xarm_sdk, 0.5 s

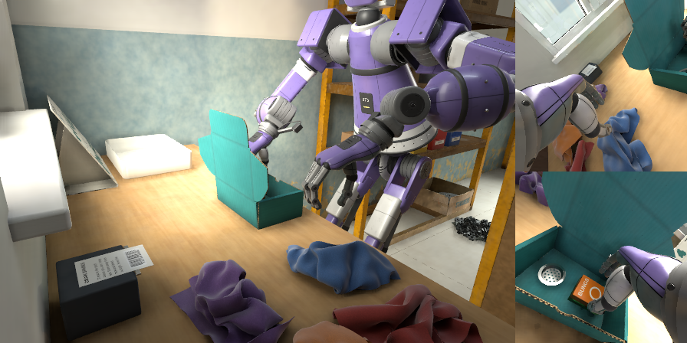R 450 -52 817, 5 0 -100, 100 2 5, 64, tips 15 7 124, 21 86 125, 4 86 125, -12 86 122. L 490 298 893, 9 -4 -100, -92 37 -10, 44, tips 15 -18 124, 21 -77 125, 4 -77 125, -12 -77 122. Base. Camera 932 722 1155, -51 -79 -33, -84 54 2
right.set_servo_cartesian([450.2, -51.6, 817.4, 177.3, 0.2, 90.9])
right.set_gripper_position(563)
right.move_thumb(15.2, 7.5, 124.3)
right.move_index(20.7, 86.0, 125.3)
right.move_middle(4.0, 86.0, 125.2)
right.move_ring(-12.5, 86.5, 121.6)
left.set_servo_cartesian([489.9, 298.3, 893.2, -174.4, -0.1, -112.1])
left.set_gripper_position(390)
left.move_thumb(14.6, -17.6, 123.9)
left.move_index(21.2, -76.6, 125.1)
left.move_middle(3.9, -76.6, 124.8)
left.move_ring(-12.3, -77.0, 121.5)
base.move(0.0, 0.0, 0.0)

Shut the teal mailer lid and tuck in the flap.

right.set_servo_cartesian([439.5, -50.9, 870.9, 172.1, 0.1, 90.8])
right.set_gripper_position(419)
right.move_thumb(15.3, 19.5, 124.3)
right.move_index(20.7, 77.2, 125.3)
right.move_middle(4.1, 79.3, 125.2)
right.move_ring(-12.5, 79.8, 121.6)
left.set_servo_cartesian([489.9, 298.4, 893.2, -174.4, -0.1, -112.1])
left.set_gripper_position(391)
left.move_thumb(14.7, -17.4, 123.9)
left.move_index(21.1, -76.7, 125.1)
left.move_middle(3.9, -76.7, 124.8)
left.move_ring(-12.3, -77.2, 121.6)
base.move(0.1, -0.1, 0.0)
